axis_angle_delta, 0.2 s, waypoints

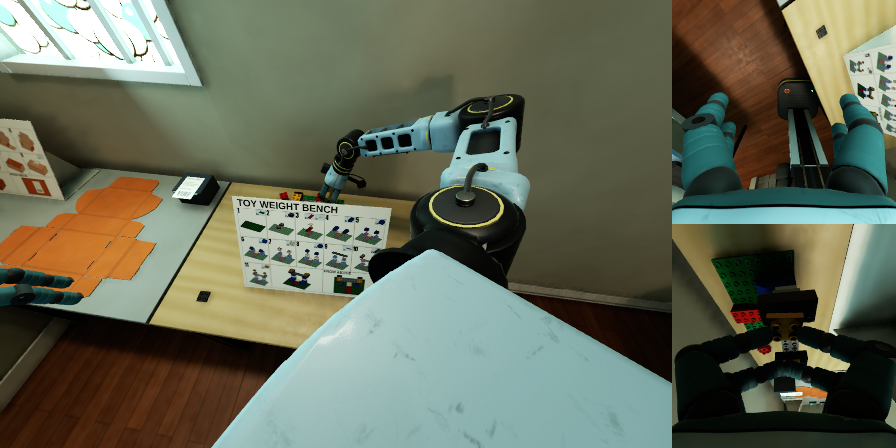R 449 -460 917, 30 16 -94, -41 91 2, 20, tips 19 -17 109, 19 19 109, -19 5 107, -19 -5 107. L 458 152 1182, 0 0 -100, 0 -100 0, 112, tips 19 66 131, 19 -66 131, -19 -66 131, -19 66 131. Base. Head -52 54. Camera 99 -59 1484, 36 -46 -81, -79 -62 0

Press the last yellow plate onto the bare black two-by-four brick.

right position: 0.2 0.8 -1.0; rotation: 0.01 0.01 1.00 4.5; gripper: 0.5; thumb: 0.0 0.7 -0.5; index: 0.0 -1.4 -0.9; middle: 0.0 -0.7 -0.6; ring: 0.0 0.7 -0.6
left position: 0.0 0.0 0.0
base: 0.0 0.0 0.0
head: 0.1 0.0
